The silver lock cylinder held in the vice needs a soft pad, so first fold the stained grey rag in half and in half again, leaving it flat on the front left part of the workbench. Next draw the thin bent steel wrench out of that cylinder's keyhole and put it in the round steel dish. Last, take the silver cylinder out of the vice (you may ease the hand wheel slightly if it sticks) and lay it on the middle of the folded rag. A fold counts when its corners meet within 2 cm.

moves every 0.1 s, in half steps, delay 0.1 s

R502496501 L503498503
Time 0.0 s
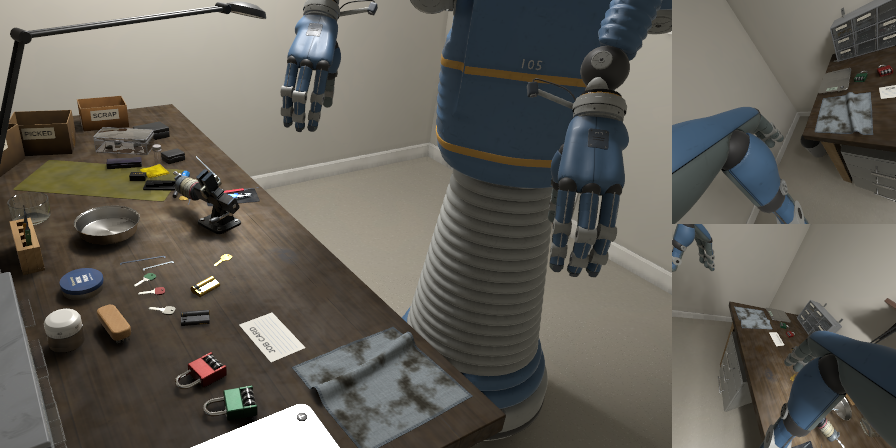C529 R494619602500600500476500403154t526483696i537667699m507668700r478668694e539454640 L610634487500600500524500597153t527517696i537333698m507332700r478331694e668484572

L505498503i499500500m500503500
Li497500500m500531498r500517502
Li493500499m501569477r500566490
Li492500499m503584440r502593454
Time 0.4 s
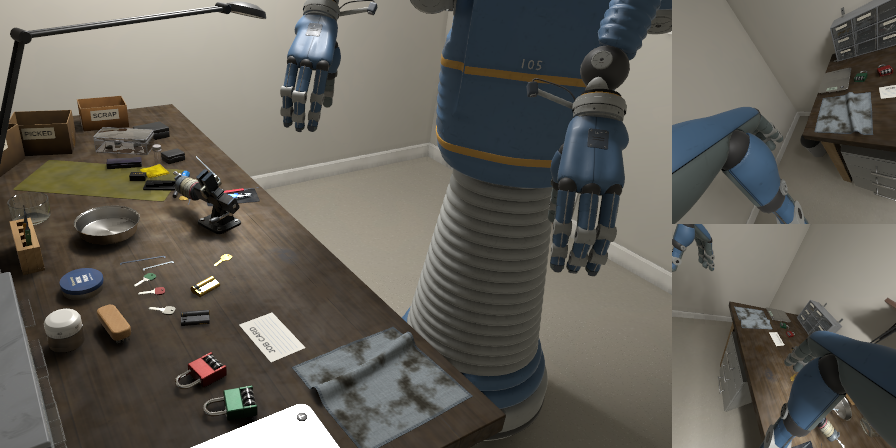C529 R494619602500600500476500403154t526483696i537667699m507668700r478668694e539454640 L610634487500600500524500597139t527517696i533333698m507371694r478360695e668483572

Li493500499m503559434r504576417
Lm502524455r504533428
Li499500500m501506483
Lm501502490r500500490
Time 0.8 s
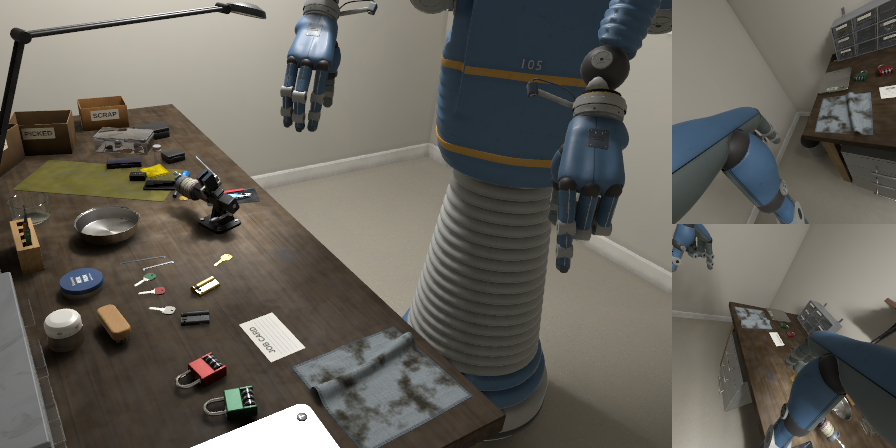C529 R494619602500600500476500403154t526483696i537667699m507668700r478668694e539454640 L610634487500600500524500597110t527518696i527334697m510429628r482435611e668483572

Lm500500493
hold
Ri498500500m500487500r500496501
Ri494500500m500452491r500461500 Lm500500499
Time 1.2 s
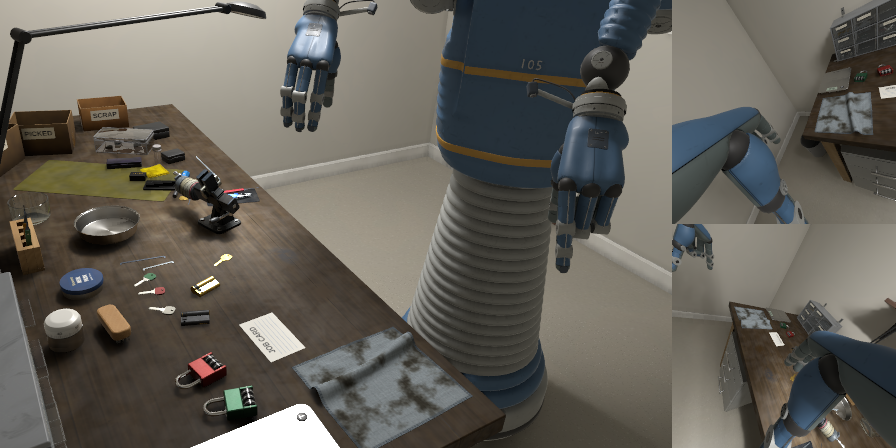C529 R494619602500600500476500403154t526483696i537667699m507667700r478668694e539454640 L610634487500600500524500597110t527518696i527333697m510430620r482436607e668484572

Ri492500499m502417458r501414473
Ri492500499m503424435r503410433
Ri496502499m501458436r504445424
Ri497504498m500487464r503483449
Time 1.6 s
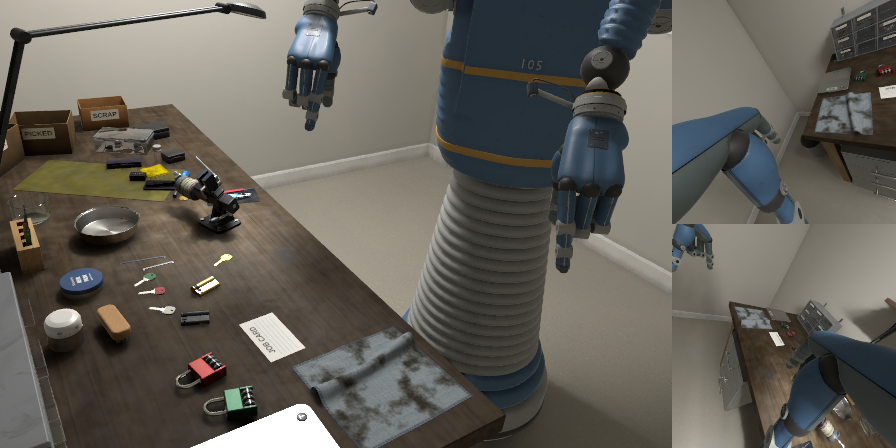C529 R494619602500600500476500403110t526483696i528664699m509572635r481566631e539454640 L610634487500600500524500597110t527518696i527333697m510430620r482436607e668483572

Ri499503499m501498487r501497481
Rm501500496r500500491
Rr500501494
hold
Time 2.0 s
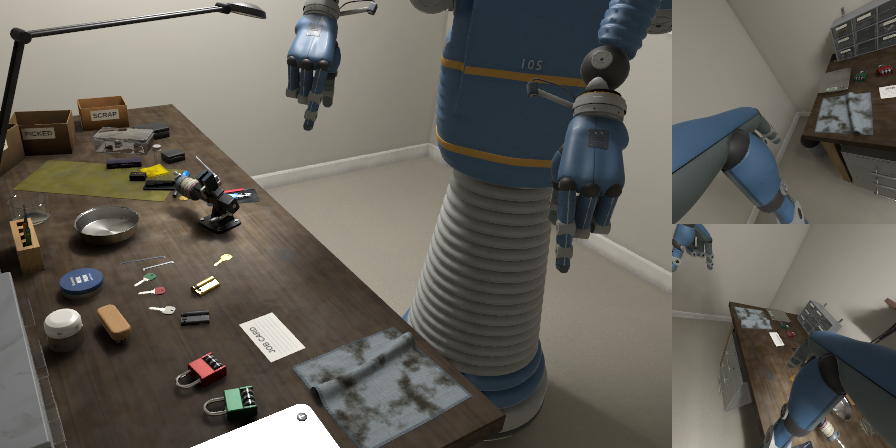C529 R494619602500600500476500403110t527482696i527666698m510570621r482564609e539454640 L610634487500600500524500597110t527518696i527333697m510430620r482436607e668483572

hold
hold
R511496479500502498500t500504501i500496501 L495498497499504502500t500496501i500512502e506518482
R521496452t500512502i500489502 L485498489497508503500t500488502i500519502e514524472
R533496416499504494500i500487501 L473498476495514503500i500517501
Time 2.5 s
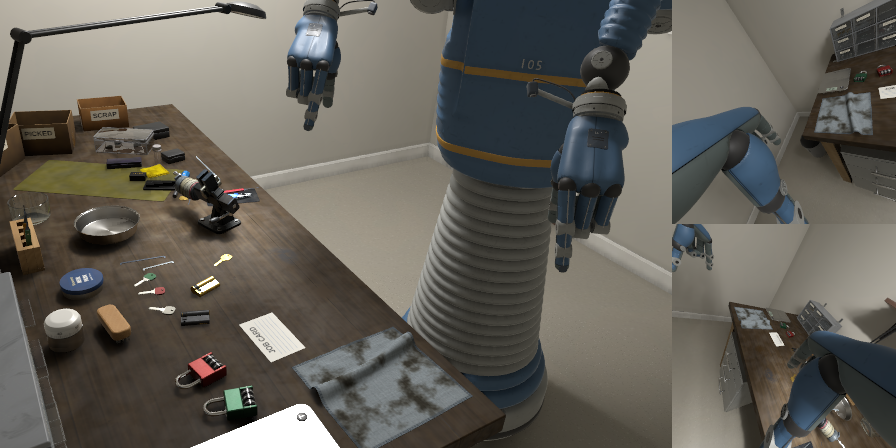C529 R495619600501600500476500403100t527488698i527657700m511570620r482564607e539454639 L609634487500600500525501597098t527512698i527346700m510430620r482436607e669484571

R541496391499504494500t500514500i500492499 L467500465493518504500t500487500i500513500
R548496375498506492500t500511500 L460500460491520506500t500489500i500513500
R548496369498506492500t500510499i500491499 L454498462491522506500t500489500i500513500
R550496368496506491500t500512500i500488500 L454496462491522506500t500488500i500513500
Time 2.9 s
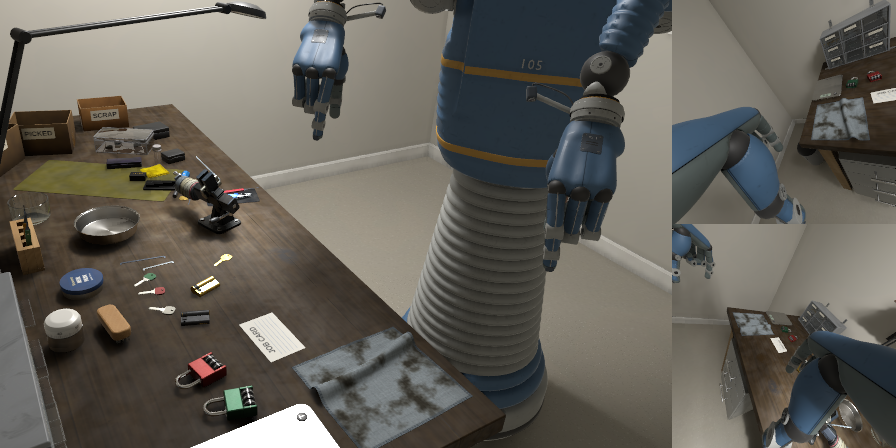C529 R501620582505600501473502404079t527504698i527647700m511570620r482564607e545455633 L603635480498600496535504594073t527497698i527364700m510430620r482436607e671489566

R550494368496506491500t500512500i500487500e514522455 L454494462491522506500t500489500i500505500
R550494368494506491500t500512500i500487500e510524454 L454494462490520509500t500490500i500505500
R550494368494508491500t500510500i500488500e503528454 L453496460490520509500t500490500i500504500
R552494366494508491500t500510500i500488500e495530454 L455498459490520509500t500490500
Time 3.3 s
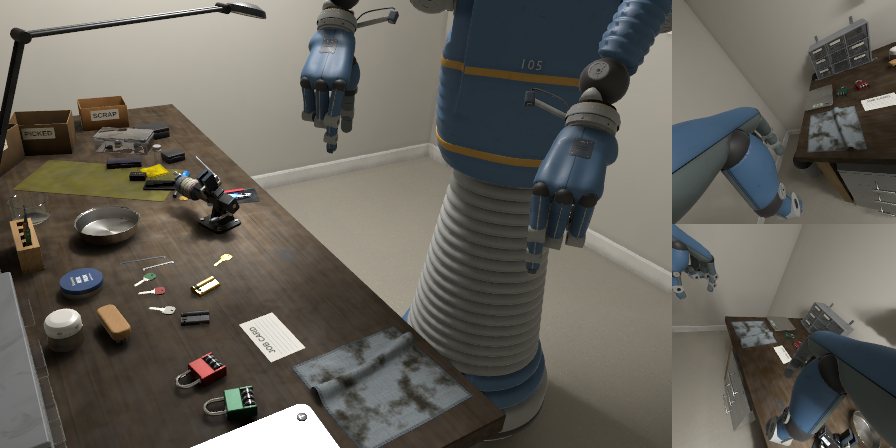C529 R509620561510599500470503405056t527518698i527629700m511570620r482564607e547458628 L595635474495600493545509589056t527483698i527373700m510430620r482436607e673494562

R552494366496508491500t500509500i500490500e485532456 L455498458490522509500t500495500i500508500m500500498r500500498
R550496366496506491500t500509500i500495500e477536454 L453496458492522508500t500499500i500501500m501500500r500499500
R548498367496506491500t500498500i499500500e470540452 L453496460492522508500t500496500i500504500r500500499
R548500367494506491500t500505499i500492499m500500497r500500498e465546449 L453496460491522506500t499498500i499497500m500500501r500500501
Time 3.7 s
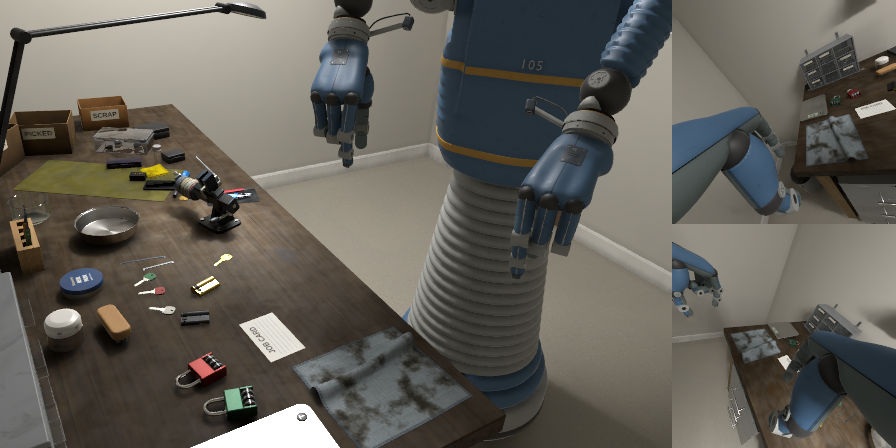C529 R516620540515599500466505406043t527527698i527621700m511570620r482564607e544461623 L587635467491599490555514582048t527477698i527377700m511430619r481435606e673501557

R548506369494506491500t500502500i500498500m500500499r499500500e460552444 L453496460489520507500
R548510369494506491500t500509499i500494499m500500499r500500499 L453496458489520507500
R548516369494506491500t499502500i499502500m500500502r500500501 L453498458490520509500i500499500
R548522369494506491500 L453498458492520508500
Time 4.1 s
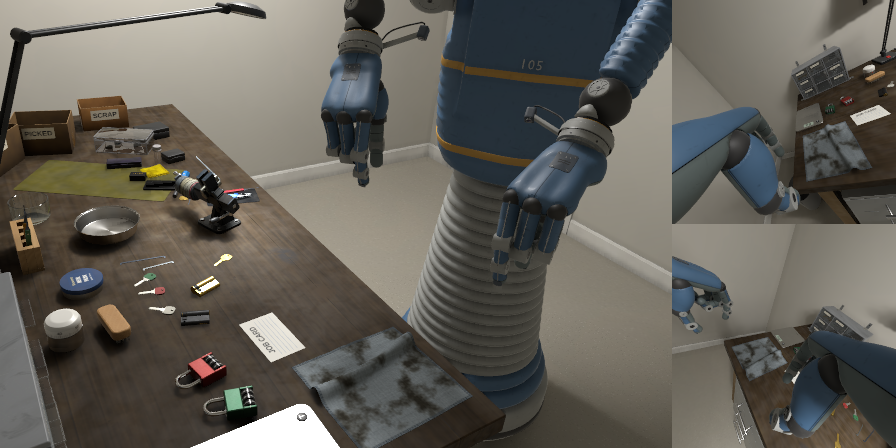C529 R524622520520598499464506407035t527533697i527616699m511570619r482564606e536468618 L579635460487598487563518575047t526476698i526375700m511430619r482435607e672508554

R547528371494506491500t500498501m500500501 L453498460492518508500
R547534373494506491500 L453498460491518506500
R544536376494506493500 L455498459491516506500
R538534394492506494500 L461496466491514506500
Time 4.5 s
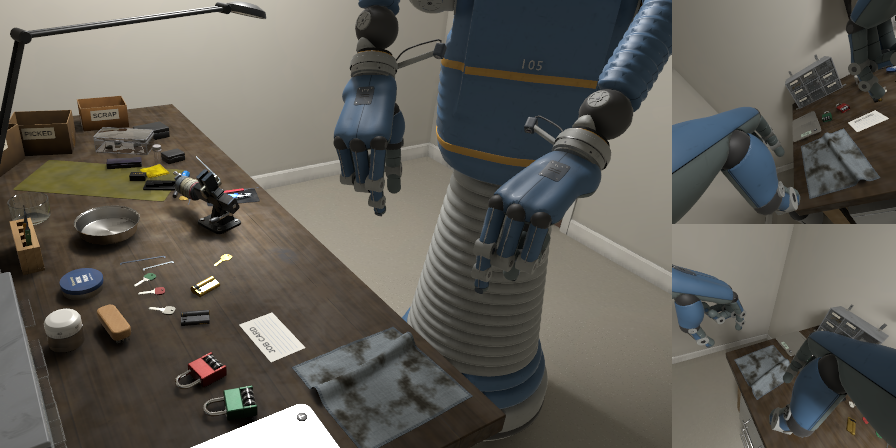C529 R530626502524597498462508408038t526531698i527619699m511570620r482564607e528477611 L572635453484598485569522568047t526476698i526375700m511430619r482435607e669514552

R531526414 L469498475493510506500
R518516448493504498500 L482496486
R512504474
Re492528483
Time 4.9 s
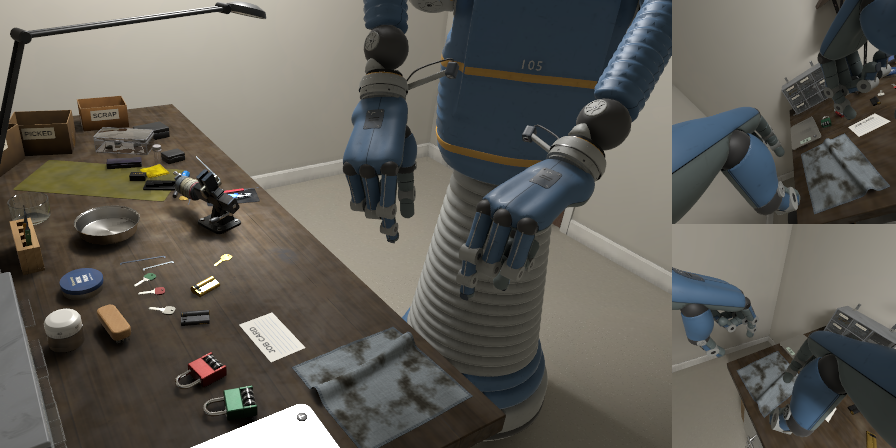C529 R535631488526596496460507409038t527531698i526619699m511570620r482564607e526488603 L567635449481597483573525564047t526476698i526375700m511430619r482435607e666522551

L503496505499500502500
hold
R502498501
hold
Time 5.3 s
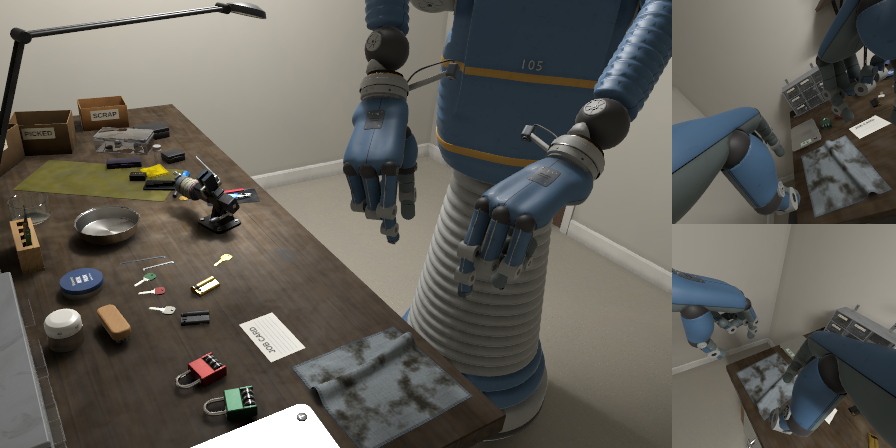C529 R535631488526596495460506409038t527531698i526619699m511570620r482564607e528488602 L566635449480597483573526563047t526476698i526375700m511430619r482435607e667522551

L507500502
R505504505e476532494 L507504504e474530504
R505514505e476544494 L507514504e474542504
R505530505e475560492 L507530504e474556504
